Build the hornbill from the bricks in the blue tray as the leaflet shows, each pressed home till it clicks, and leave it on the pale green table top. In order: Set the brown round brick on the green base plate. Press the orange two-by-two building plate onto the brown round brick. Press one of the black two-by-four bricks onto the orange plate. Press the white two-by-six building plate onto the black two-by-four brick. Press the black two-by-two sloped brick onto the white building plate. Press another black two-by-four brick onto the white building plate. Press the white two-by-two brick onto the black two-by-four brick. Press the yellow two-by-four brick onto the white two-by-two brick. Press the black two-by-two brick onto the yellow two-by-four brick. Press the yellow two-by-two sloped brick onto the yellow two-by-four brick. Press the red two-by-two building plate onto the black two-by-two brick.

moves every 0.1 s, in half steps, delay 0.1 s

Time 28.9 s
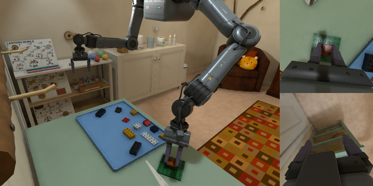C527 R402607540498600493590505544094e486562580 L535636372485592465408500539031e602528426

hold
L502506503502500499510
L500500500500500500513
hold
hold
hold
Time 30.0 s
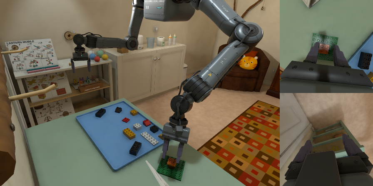C527 R402607540498600493590505544094e486563580 L533631373485592465408500539044e603526425

L426476545
L419484548498498501500
L414492549497498502500
L415502551
L423512547498500501500
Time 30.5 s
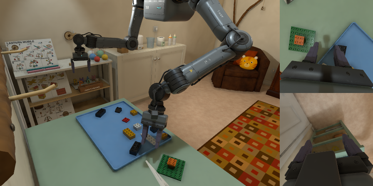C527 R402607540498600493590505544094e486563580 L512627386485591462407500538047e597534427

L436520541498500501500e459540518
L459524526498500501500e471528514
L482524513e483514508
L497516502
hold
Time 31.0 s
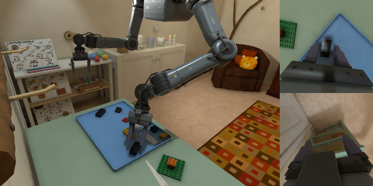C527 R402607540498600493590505544094e485563580 L500632394484591461407500538047e587542431

hold
L500500500
L500502500
L500510500
L498522501
L498530501
L500530500
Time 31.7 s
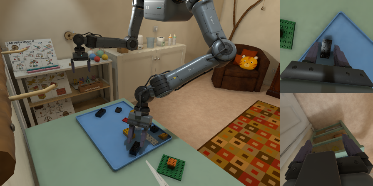C527 R402607540498600493590505544094e486563580 L500635394484591461407500538047e586543431

L500524500
L500516500
L500508500
hold
hold
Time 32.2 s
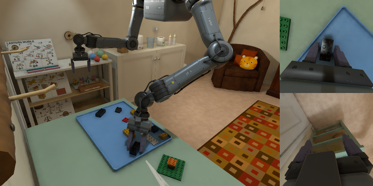C527 R402607540498600493590505544094e486563580 L500641394484591461407500538047e584544431

L500500500500500500470
hold
hold
hold
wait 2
L502496499
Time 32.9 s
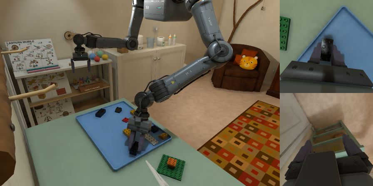C527 R402607540498600493590505544094e486563580 L500641394484591461407500538031e583544431

L504482499
L511466494
L533456480
L555452467
L573460458e556454485
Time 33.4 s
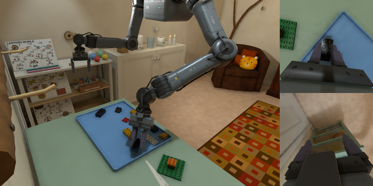C527 R402607540498600493590505544094e486563580 L503634392484591461407500538031e588541430

L581472452
L585482449
L583490451500502500500
L578504454
L570514460
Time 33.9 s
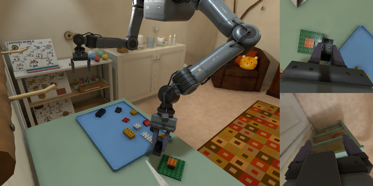C527 R402607540498600493590505544094e486562580 L525627379484591461408500539031e603526424

L545522474
L520524487497500500500
L506516498
L503506500500500500500
hold
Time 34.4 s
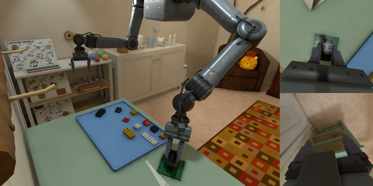C527 R402607540498600493590505544094e486562580 L536632373484591461408500539031e605523424

hold
L497502502491500494500
L498504504481500492500
L498502507480500493500
L501502504482500493500
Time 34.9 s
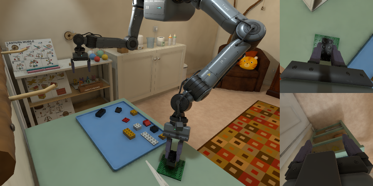C527 R402607540498600493590505544094e486562580 L536632373487588455408506539031e605524425

L500500497489500496500
L502500493
L502502493503500500500
L502506499510500503500
L500508500519500508500e502502503
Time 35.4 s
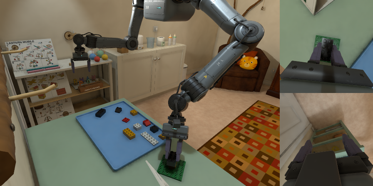C527 R402607540498600493590505544094e486562580 L536632372489585448408512538031e604525425

L500510500526500511500e501502502
L502514503520500507500e496506501
L502518506
L502516509
L502514509502500499500
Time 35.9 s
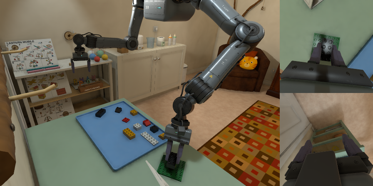C527 R402607540498600493590505544094e486562580 L536634372484591461408500539031e604526425

hold
hold
L501506504502500499510
L500500500500500500513
hold
hold
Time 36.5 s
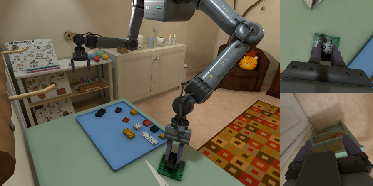C527 R402607540498600493590505544094e486563580 L536634372484591461408500539035e604525425

hold
L500496500
L500482503500498500500
L496466508500492500500
L484462529500478500500
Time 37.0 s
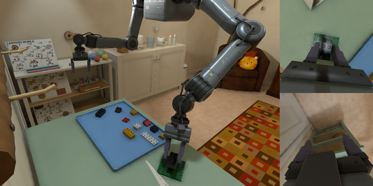C527 R402607540498600493590505544094e486563580 L536631372485591461407500537044e605524425

L474466552502462499503
L467478567502450499500
L464488572500444500500e475582556
L462496576500444500500e461596574
L462502576502444499500
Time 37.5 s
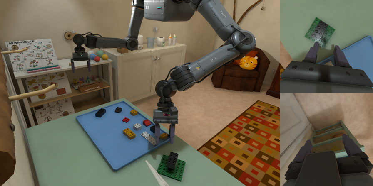C527 R402607540498600493590505544094e486563580 L528624388502591459400500496047e603534432

L462508576500442500500
L460514577500444500500
L465522574502448499500
L469530566502454499500
L478532544500468500500
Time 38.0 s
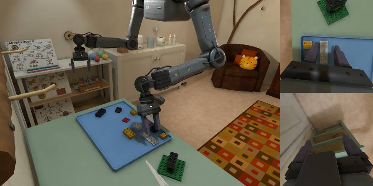C527 R402607540498600493590505544094e486562580 L518628409522591466415500447047e588555453

L491530522500484500500
L499518506500494500500
hold
hold
L497502502
L495506506
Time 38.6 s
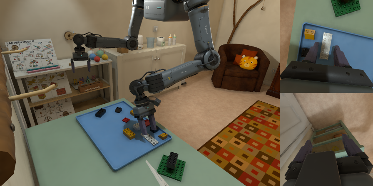C527 R402607540498600493590505544094e486562580 L516633414526591469422500437047e583557455

L495514506
L495522504
L498526501
L500526500
L500522500
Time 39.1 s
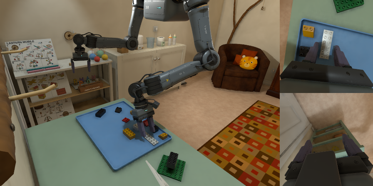C527 R402607540498600493590505544094e486562580 L515638415526591469422500437047e581557452

L500516500500500500470
hold
hold
hold
hold
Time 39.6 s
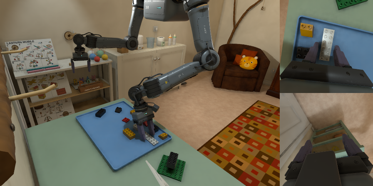C527 R402607540498600493590505544094e486562580 L515641415526591469422500437044e580557450

hold
L500498500
L500482497500502500500
L506462491500508500500
L516446468500522500500
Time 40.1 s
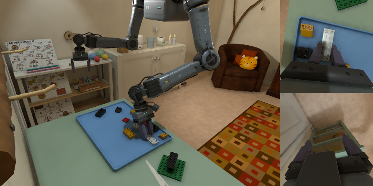C527 R402607540498600493590505544094e486562580 L515639414526591468422500438031e581557451

L528440444500538500500
L535448426500548500500
L537462420500554500500
L536472418500556500500
L537478420500556500500e559412421
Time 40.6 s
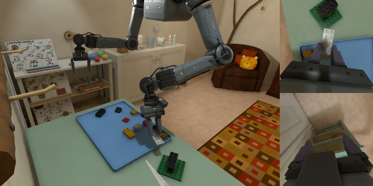C527 R402607540498600493590505544094e486562580 L522626399512591461404500470031e594549445

L539486421501556502500e552404426
L538494424501556502500e543404433
L535504426500554500500e526418448
L529512436500546500500
L520520457500532503500
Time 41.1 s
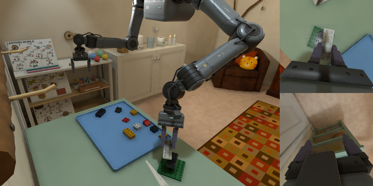C527 R402607540498600493590505544094e486562580 L533623377491592461403501524031e606524426

L512524479498516501500
L505518494500506500500
hold
hold
hold
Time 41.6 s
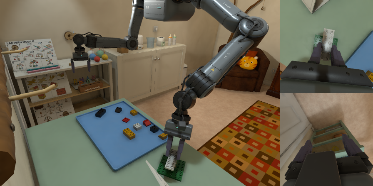C527 R402607540498600493590505544094e486562580 L536627371484592463408500539031e605521423

hold
hold
L501500502494500509500
L504502502490502520500
L505502504490502523500
L501498502492500519500
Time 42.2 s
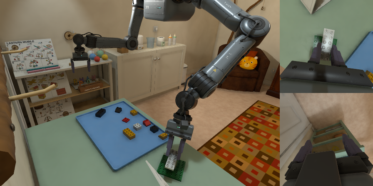C527 R402607540498600493590505544094e486562580 L536628371478589460408495539031e608520425

L496498498494500512500
L495500496498500504500
L498502497500500497500
L497506500504500492500
L498510501508500481500
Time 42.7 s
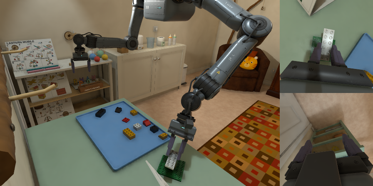C527 R402607540498600493590505544094e486562580 L536628371470585457409489540031e611520427

L498514501512500473500
L498514504508500481500
L500516507504500492500
L504522512
L505528514
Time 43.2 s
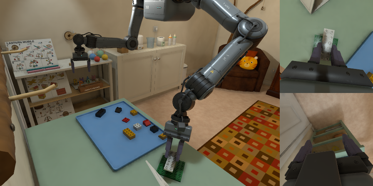C527 R402607540498600493590505544094e486562580 L535629371483591462408500539031e605522424

L505526514504500499500
hold
hold
L503512508502500499510
L501502502500500500513
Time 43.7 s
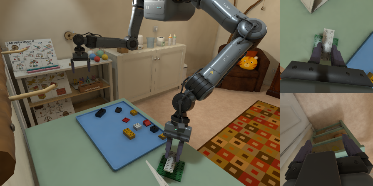C527 R402607539498600493590505544094e486562580 L535630371484591462408500539031e604523424

L500500500
hold
hold
hold
hold
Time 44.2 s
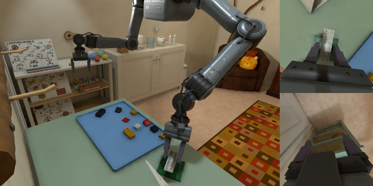C527 R402607540498600493590505544094e486562580 L535630371484591462408500539044e604523423

L498496501
L495484506
L489470516500500500503e512488499
L474466539
L459470566
L447476579
